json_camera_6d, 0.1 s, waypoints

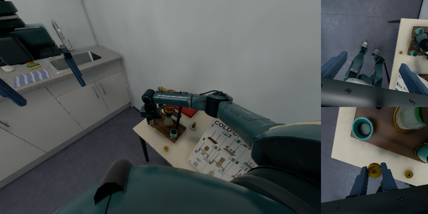R -55 98 674, 0 71 70, 99 9 -9, 27. L -258 -42 257, 0 70 71, 79 -44 43, 110. Base. Head -18 45. Camera 666, 0 -71 -71
{"right": {"position": [-0.055, 0.098, 0.674], "rotation": [0.129, -0.698, 0.704, 0.992, 0.093, -0.090], "gripper": 0.027}, "left": {"position": [-0.258, -0.042, 0.257], "rotation": [-0.614, -0.559, 0.557, 0.789, -0.437, 0.432], "gripper": 0.110}, "base": [0.000, 0.000, 0.000], "head": [-0.321, 0.784]}

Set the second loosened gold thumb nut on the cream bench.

{"right": {"position": [-0.056, 0.123, 0.687], "rotation": [0.368, -0.654, 0.661, 0.930, 0.265, -0.255], "gripper": 0.000}, "left": {"position": [-0.257, -0.042, 0.257], "rotation": [-0.612, -0.560, 0.559, 0.791, -0.435, 0.430], "gripper": 0.110}, "base": [0.000, 0.000, 0.000], "head": [-0.337, 0.772]}
